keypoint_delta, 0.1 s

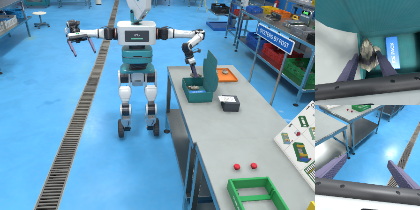R -493 594 1650, 46 58 -67, -82 0 -57, 128. L 331 845 1876, 35 94 6, 15 1 -99, 55. Base. Camera 972, 1 52 85, 100 -2 0

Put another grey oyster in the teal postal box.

R500500500500500500500500500 L498502440507496509514498484 B500500500
